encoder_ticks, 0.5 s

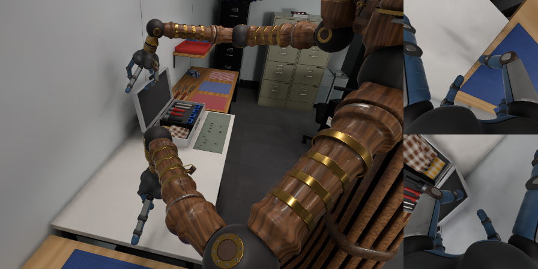R joints 45 78 -82 78 66 -78 31, 894 -343 1185, 34 0 -94, 94 1 34, 55, tips 0 -38 179, 146 0 158, 0 37 179, -146 0 158. L joints 57 63 -104 111 60 -88 47, 583 225 975, -1 0 -100, -98 19 1, 59, tips 0 40 179, 144 0 160, 0 -39 179, -146 0 158. Torso joints 534. Base. Camera 367 766 1640, 14 -84 -53, -98 -20 6
2565,2938,1115,2935,2804,1162,2405,55,0,-38,179,146,0,158,0,37,179,-146,0,158,2698,2766,863,3308,2728,1050,2580,59,0,40,179,144,0,160,0,-39,179,-146,0,158,534,0,0,2048

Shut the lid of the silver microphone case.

2564,2939,1116,2936,2805,1161,2407,55,0,-38,179,146,0,158,0,37,179,-146,0,158,2700,2766,862,3308,2728,1051,2579,59,0,39,179,147,0,157,0,-39,179,-146,0,158,534,-10,-130,2047
